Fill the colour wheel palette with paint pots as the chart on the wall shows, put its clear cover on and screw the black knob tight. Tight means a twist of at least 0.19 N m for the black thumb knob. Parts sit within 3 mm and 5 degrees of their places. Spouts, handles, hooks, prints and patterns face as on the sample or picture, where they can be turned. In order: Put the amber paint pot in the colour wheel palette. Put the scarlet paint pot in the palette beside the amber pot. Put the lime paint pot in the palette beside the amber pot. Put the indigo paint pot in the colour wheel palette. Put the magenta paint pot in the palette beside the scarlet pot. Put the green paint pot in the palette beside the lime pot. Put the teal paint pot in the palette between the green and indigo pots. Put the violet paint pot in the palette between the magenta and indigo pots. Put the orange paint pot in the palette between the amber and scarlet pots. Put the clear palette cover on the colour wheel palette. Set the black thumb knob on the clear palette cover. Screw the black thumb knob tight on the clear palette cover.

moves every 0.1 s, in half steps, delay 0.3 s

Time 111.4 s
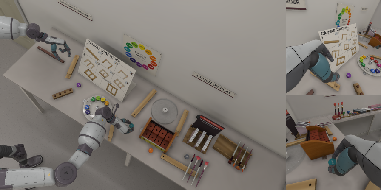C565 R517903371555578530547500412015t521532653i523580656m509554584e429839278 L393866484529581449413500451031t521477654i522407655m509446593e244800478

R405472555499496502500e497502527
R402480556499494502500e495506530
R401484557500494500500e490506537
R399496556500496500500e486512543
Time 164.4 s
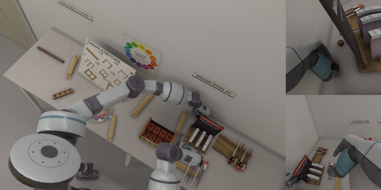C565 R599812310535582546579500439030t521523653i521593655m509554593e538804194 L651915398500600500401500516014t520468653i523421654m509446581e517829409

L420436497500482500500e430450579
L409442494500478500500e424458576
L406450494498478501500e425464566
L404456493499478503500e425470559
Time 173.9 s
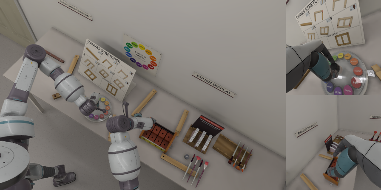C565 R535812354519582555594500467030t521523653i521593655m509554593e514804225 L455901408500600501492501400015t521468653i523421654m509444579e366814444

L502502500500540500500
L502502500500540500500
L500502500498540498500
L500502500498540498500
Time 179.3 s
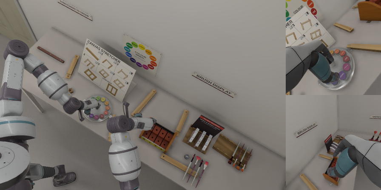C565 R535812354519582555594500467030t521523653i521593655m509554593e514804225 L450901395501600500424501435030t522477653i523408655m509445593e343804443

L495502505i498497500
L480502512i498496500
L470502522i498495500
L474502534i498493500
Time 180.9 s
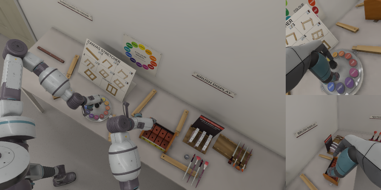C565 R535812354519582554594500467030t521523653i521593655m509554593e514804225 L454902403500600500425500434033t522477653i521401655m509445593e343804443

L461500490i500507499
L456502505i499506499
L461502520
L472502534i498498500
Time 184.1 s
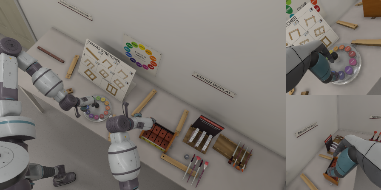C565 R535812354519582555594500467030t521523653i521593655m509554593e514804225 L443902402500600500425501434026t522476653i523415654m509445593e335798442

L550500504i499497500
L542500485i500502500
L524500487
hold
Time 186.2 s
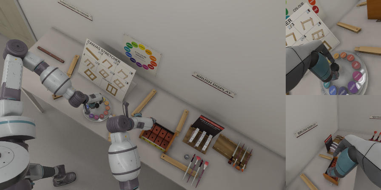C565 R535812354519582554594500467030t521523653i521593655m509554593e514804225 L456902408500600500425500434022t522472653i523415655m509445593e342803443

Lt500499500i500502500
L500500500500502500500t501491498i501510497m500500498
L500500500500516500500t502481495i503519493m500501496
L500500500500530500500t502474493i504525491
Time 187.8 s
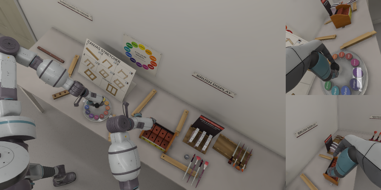C565 R535812354519582554594500467030t521523653i521593655m509554593e514804225 L456903408500600501400500497014t522467653i523421655m509446580e334796442

L498500500500538500500
L498500500500538500500
L498500500498538502500
L498500500498536502500
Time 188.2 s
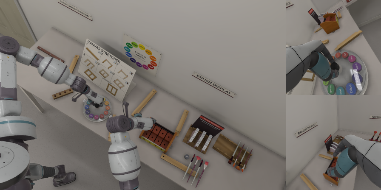C565 R535812354519582554594500467030t521523653i521593655m509554593e514804225 L456902408501600501403500525014t523467653i523421655m509445579e334795442

L498500498498528502500t498477493
L500500500500488500500
hold
hold
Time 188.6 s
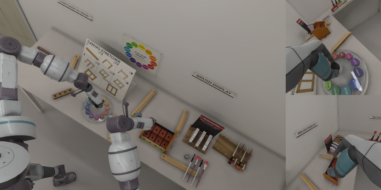C565 R535812354519582554594500467030t521523653i521593655m509554593e514804225 L456902408501600500412500548014t525467653i523421655m509445579e336797442

hold
hold
L498500500500514500500
L498500500500528500500
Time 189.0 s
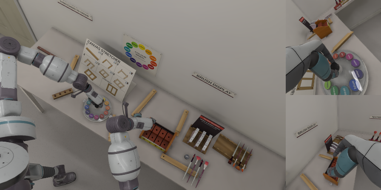C565 R535811354519582555594500467030t521523653i521593655m509554593e514804225 L456902407501600501409501541014t523467653i523421655m509445579e335796442

L498500500500534500500
L498500500500534502500
L498500498500534502500t497477493
L498500498498532500500
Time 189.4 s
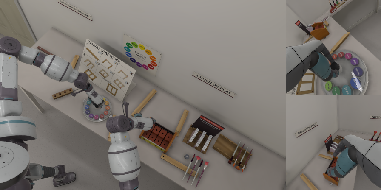C565 R535812354519582554594500467030t521523653i521593655m509554593e514804225 L456902407501600501414501552014t524467653i523421655m509445579e336797442

L498500498498520500500
hold
L498500498500504502500t495477493i505526491
hold
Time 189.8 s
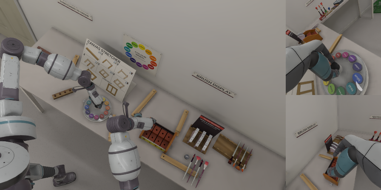C565 R535812354519582554594500467030t521523653i521593655m509554593e514804225 L456902407501600500427501569014t525467653i523421655m509445579e339799443

hold
Lt495483495i503520493
Lt498494499i500507498
Lt500501500i499500500
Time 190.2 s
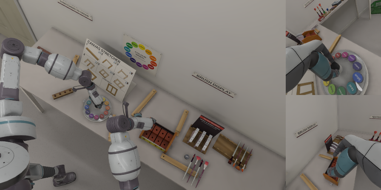C565 R535812354519582554594500467030t521523653i521593655m509554593e514804225 L456902407501600500428500569014t525467653i524421655m509445579e339800443

Li500499500
Lt500501500
Lt499501500
Lt499503500i500498500
Lt498507500i499492500m500501504
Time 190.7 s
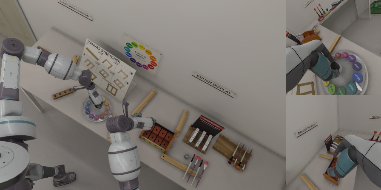C565 R535812354519582554594500467030t521523653i521593655m509554593e514804225 L456902407501600500429500570017t526468653i523418655m509445579e339800443

Lt498510500i499487499m500501508
Lt498511500i499487499m500502509
Lt498511500i500490499m499500508
Lt498506500i500495500m499500506
Lm500499504
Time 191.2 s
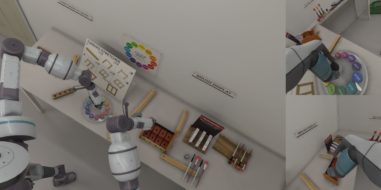C565 R535812354519582554594500467030t521523653i521593655m509554593e514804225 L456902407500600500429500570026t524474653i522411655m509446582e340800443

Lt499500500
Lm500500501
Lm500500501
L500496500
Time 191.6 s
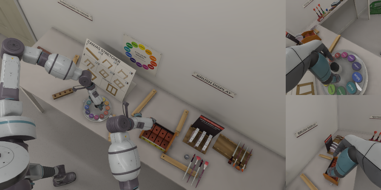C565 R535812354519582554594500467030t521523653i521593655m509554593e514804225 L456902407500600500429500570040t522484653i522401654m508446591e340800443

L500482500
L499464504
L497452515498494500500
L493446528496488503500
L490448539495478505500
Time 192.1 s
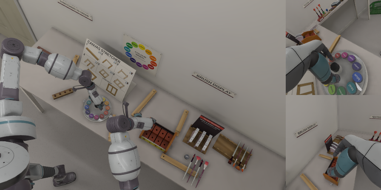C565 R535812354519582554594500467030t521523653i521593655m509554593e514804225 L456902407500600500429500570040t522484653i522401654m509446593e339800443

L490452543491470508500
L489454547489464508500
L487456548487464509500
L488458549487464507500
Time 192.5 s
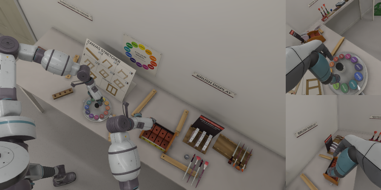C565 R535812354519582555594500467030t521523653i521593655m509554593e514804225 L455890412499600498423500564040t522484653i522401654m509446593e334794442

L488458549487462505500
L486458552489462504500e462474485
L486458552489464504500
L486458552488466502500
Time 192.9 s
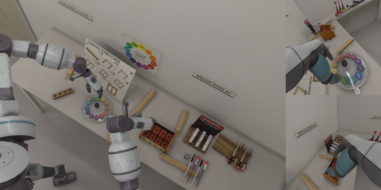C565 R535812354519582555594500467030t521523653i521593655m509554593e514804225 L452881421495599488409500542040t521484653i522401654m509446593e328787439

L486462550488468502500
L488466543490474502500
L490472533494484501500
L494484520498492500500
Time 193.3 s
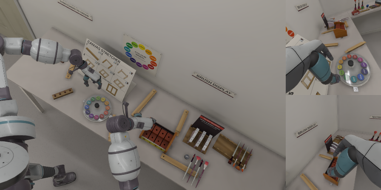C565 R535811354519582555594500467030t521523653i521593655m509554593e513804225 L449872432497598478401500517040t521484653i522401654m509446593e321782437

hold
hold
hold
hold
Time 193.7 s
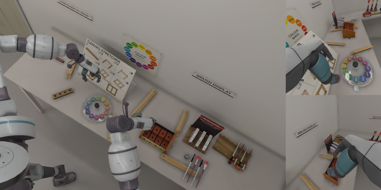C565 R535812354519582555594500467030t521523653i521593655m509554593e514804225 L447866439499596473400500503040t521484653i522401654m509446593e317779435

hold
hold
hold
hold
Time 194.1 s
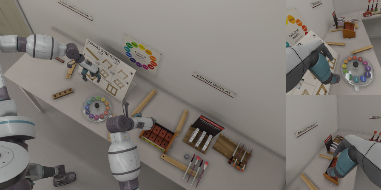C565 R535812354519582554594500467030t521523653i521593655m509554593e514804225 L447866439499596473400500503040t521484653i522401654m509446593e317779435

hold
hold
hold
hold
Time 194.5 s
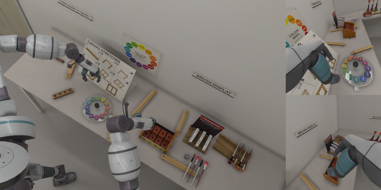C565 R535812354519582554594500467030t521523653i521593655m509554593e514804225 L447866439499596473400500503040t521484653i522401654m509446593e317779435

done
